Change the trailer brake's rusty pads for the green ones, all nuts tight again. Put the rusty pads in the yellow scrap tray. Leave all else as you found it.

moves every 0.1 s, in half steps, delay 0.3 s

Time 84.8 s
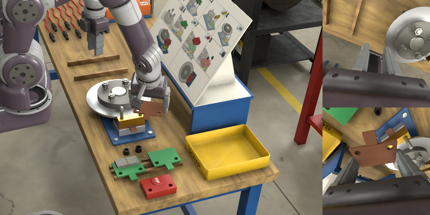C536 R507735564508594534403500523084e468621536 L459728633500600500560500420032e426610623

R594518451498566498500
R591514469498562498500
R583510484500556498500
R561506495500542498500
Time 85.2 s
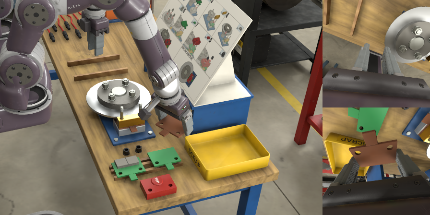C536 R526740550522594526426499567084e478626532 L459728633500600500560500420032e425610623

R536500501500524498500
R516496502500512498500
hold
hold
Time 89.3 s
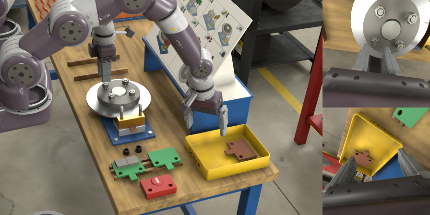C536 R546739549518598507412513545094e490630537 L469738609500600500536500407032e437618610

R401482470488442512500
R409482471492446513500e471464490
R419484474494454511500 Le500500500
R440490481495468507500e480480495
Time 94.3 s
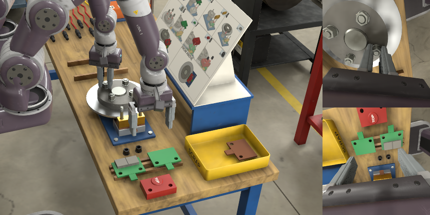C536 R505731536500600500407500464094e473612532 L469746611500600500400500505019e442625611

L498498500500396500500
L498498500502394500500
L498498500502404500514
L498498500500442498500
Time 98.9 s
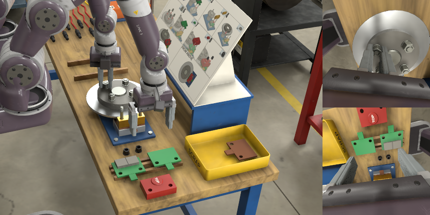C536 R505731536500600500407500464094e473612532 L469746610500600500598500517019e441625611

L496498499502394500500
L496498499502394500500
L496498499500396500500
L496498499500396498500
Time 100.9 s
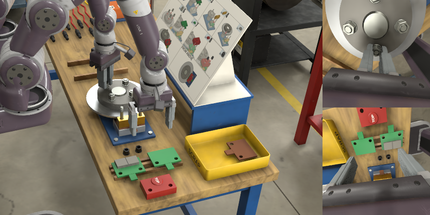C536 R505731536500600500407500464094e473612532 L469746611500600500451500413019e441625611

Re498500500 L498500502500590500500e508498499
L498498502500608500500
L498498500500608500500
L496498499500608500500
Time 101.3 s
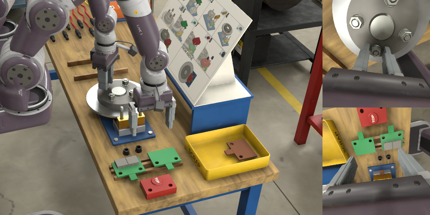C536 R505731536500600500407500464094e473612532 L470746610500600500461500408032e441625611

L496498501500608500500
L498498502500608500500
L498500500500608500500
L498500500498610502500
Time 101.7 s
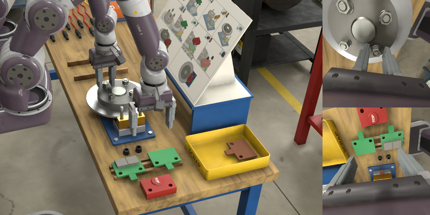C536 R505731536500600500407500464094e472613532 L470746610500600500410500457032e442624610

L498498500500610502500
L500498502500608500500
L498498502500608500500
L498498500500608500500
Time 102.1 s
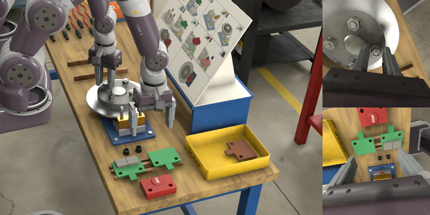C536 R505731536500600500407500464094e473613532 L469746610500600500412500548032e442624610

L498498500500608500500
L498500502500608500500
L498500502500608500500
L498498500500608502500
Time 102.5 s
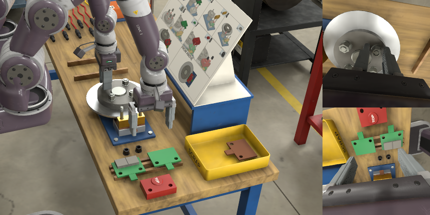C536 R505731536500600500407500464094e473613532 L469746611500600500477500597032e441624610

L498498500500608500500
L496498499500608500500
L496498501500608500500
L498498502500608500500
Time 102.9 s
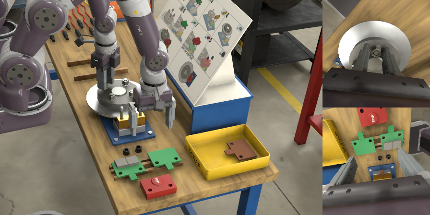C536 R505731536500600500407500464094e473613532 L470746611500600500557500582032e442624610

L498500500500608500500
L498500500500608500500
L498498502500604500500
L498498502500582500500
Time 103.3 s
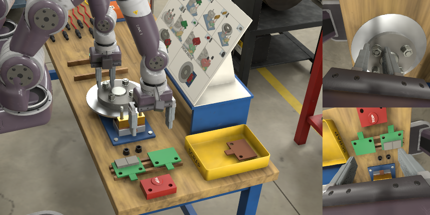C536 R505731536500600500407500464094e472613532 L469746611500600500599500513032e442624610

L498498500500556500469
L498498500500530500500
L498498500498512500500
hold
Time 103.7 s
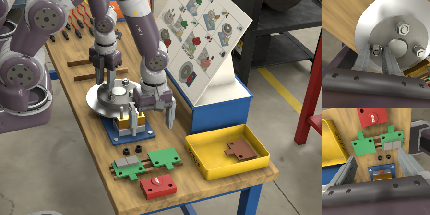C536 R505731536500600500407500464094e472613532 L469746611500600500585500447032e442624610

hold
hold
hold
hold
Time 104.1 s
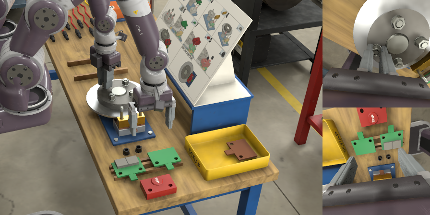C536 R505731536500600500407500464094e473613532 L469746611500600500572500431019e442624610

L500498500500456500500
L500498500500410500500
L500498502500396500500
L498498502500396500500
L498498502502396500500
L498498502502396500500
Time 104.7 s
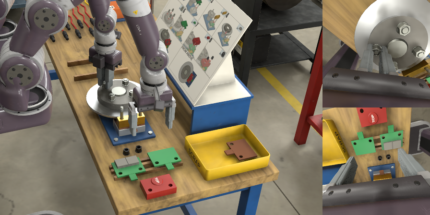C536 R505731536500600500407500464094e473613532 L469746610500600500591500459019e442624611

L498498502500396500500
L498498502500396500500
L498498502502396500500
L496498501502396500500
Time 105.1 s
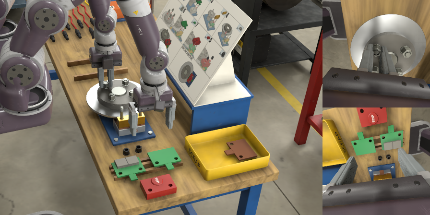C536 R505731536500600500407500464094e473613532 L469746610500600500593500537019e442624611

L496498499500396500500
L496498499500396500500
L496498499500394500500
L496498499500396500500
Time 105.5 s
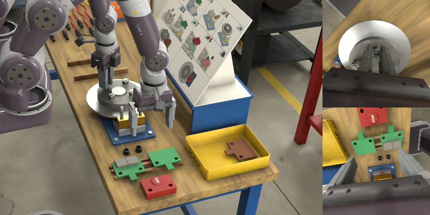C536 R505731536500600500407500464094e473613532 L470746611500600500538500593019e441624611

L496498499502396500500
L496498499502396500500
L496498497500396500500
L496498497500396500500
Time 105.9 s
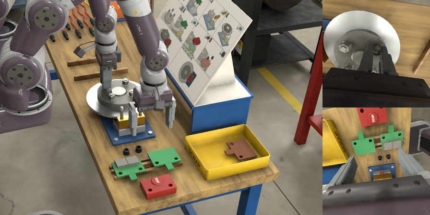C536 R505731536500600500407500464094e472612532 L470746611500600500459500591019e441624611

L496498497500396500500
L496498497500394500500
L498498498500394500500
L498498498500396500500
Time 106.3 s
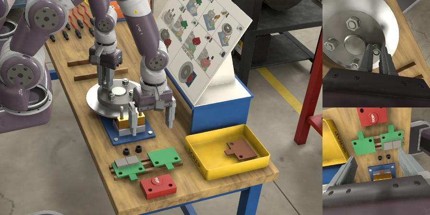C536 R505731536500600500407500464094e472612532 L469746611500600500406500534019e441624611

L498498498500396500500
L498498498500396500500
L498498498502398500500
L500498498502404500514
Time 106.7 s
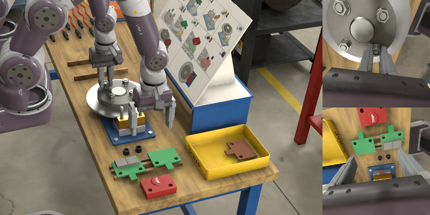C536 R505731536500600500407500464094e472612532 L469746611500600500411500455019e441624611

L500498498500442500500
L498500500500490500500
L498500502500544500500
L498498500500586500500
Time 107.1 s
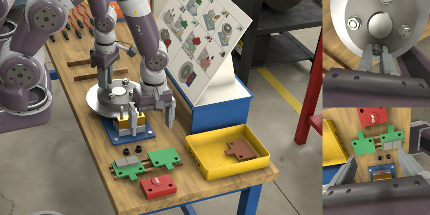C536 R505731536500600500407500464094e472613532 L469745611500600500467500406033e441624610

L498498500500604500500
L498498500498608500500
L498498502498604500500
L498498502500604500500
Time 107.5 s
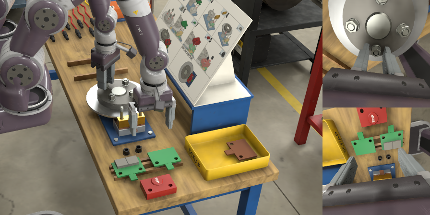C536 R505731536500600500407500464094e473613532 L470746611500600500444500417033e441624610

L496500499500606500500
L498500500500606500500
L498498502500604500500
L498498502500604500500
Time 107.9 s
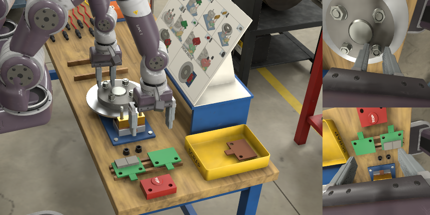C536 R505731536500600500407500464094e473613532 L469745611500600500401500484033e441624610

L498498500500604500500
L498498500500606502500
L498498500500606502500
L498500502498604500500
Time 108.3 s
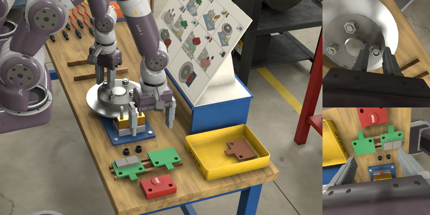C536 R505731536500600500407500464094e473613532 L469746611500600500421500561033e441624610

L498500502498604500500
L496498499500606500500
L496498499500606500500
L498498500500606500500
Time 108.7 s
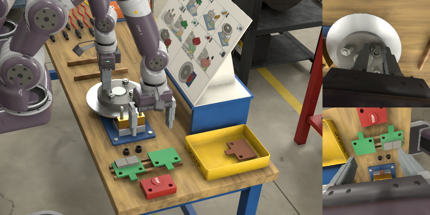C536 R505731536500600500407500464094e473613532 L470746611500600500490500599033e441624611

L498498502500606500500
L498500502500600500500
L498500500500570500500
L498498500500536500468
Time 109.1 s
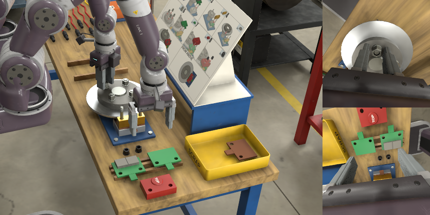C536 R505731536500600500407500464094e472613532 L469746611500600500557500582033e441624611

L498498502500516498500
L498498502500506498500
L498498500500502500500
L498498500
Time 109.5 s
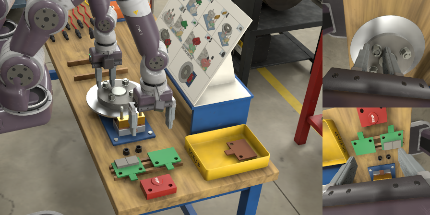C536 R505731536500600500407500464094e473613532 L469746610499600500595501531025e441624610

hold
hold
hold
hold
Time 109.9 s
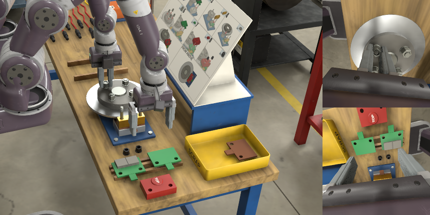C536 R505731536500600500407500464094e472613532 L469746611500600500596500528019e441624610

L498498500500456500500
L498498500500414500500
L498498500500400500500
L498498500500400500500
L498496500500398500500
L498496500500398500500
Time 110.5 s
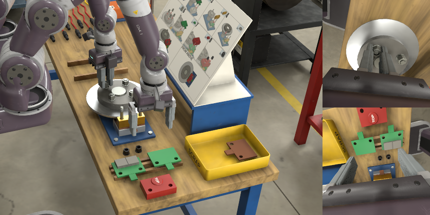C536 R505731536500600500407500464094e472613532 L469746611500600500576500565019e441624610

L498496500500400500500
L498496500500398500500
L498496500500398500500
L498496500500398500500
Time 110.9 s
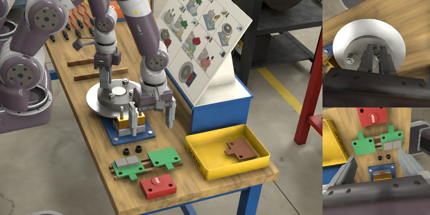C536 R505731536500600500407500464094e472613532 L470746611500600500508500600019e441624610

L498494500500398498500
L498494500500400498500
L498494500500400500500
L498494498500398500500
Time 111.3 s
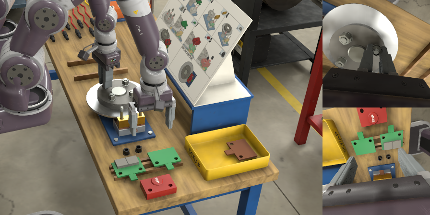C536 R505731536500600500407500464094e472612532 L469745611500600500435500576019e441624611

L498494498500398500500
L498494498500398500500
L498496500502398500500
L498498500500406500500
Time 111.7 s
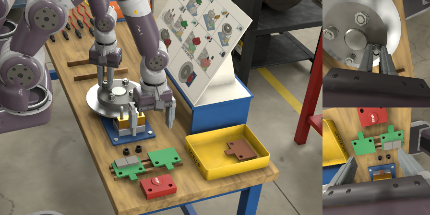C536 R505731536500600500407500464094e472612532 L469745611500600500400500509019e441624611

L498498500500442498500
hold
L498498500500498500500
hold
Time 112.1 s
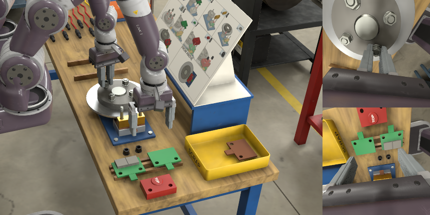C536 R505731536500600500407500464094e473613532 L469745611500600500419500441019e440624611

hold
L498488500
L498476502500502500500
L497466508500516500500
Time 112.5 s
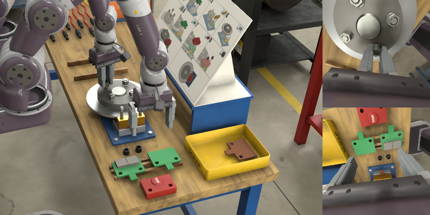C536 R505731536500600500407500464094e473613532 L469745611500600500421500439019e440624611

L497462520500534500500
L496476540500560500500
L500494557500584500500
L501514563500594500500
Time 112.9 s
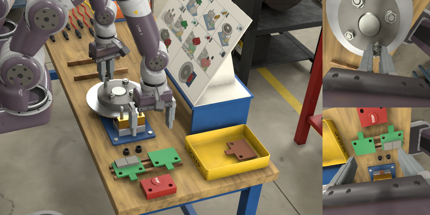C536 R505731536500600500407500464094e473613532 L469739612500600500416500446019e437620611

L501528565502598500500
L499536563502596500500
L497542560500598500500
L496550554500598500500
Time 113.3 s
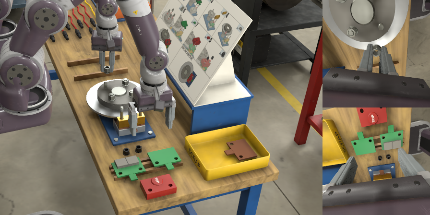C536 R505731536500600500407500464094e473613532 L470739622500600499400500498019e436620618

L497556546502594498500
L499558534502578498500
L499562522502560500500
L497554510500534500500
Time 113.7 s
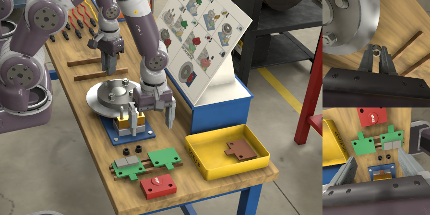C536 R505731536500600500407500464094e472613532 L470750637500600499431500572019e441627627

L498542502
L498530498
L498520498
L498510500
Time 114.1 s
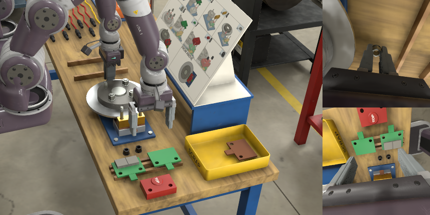C536 R505731536500600500407500464094e472612532 L470762641499600499462500593019e447638633

L498504500500500498513
hold
hold
hold
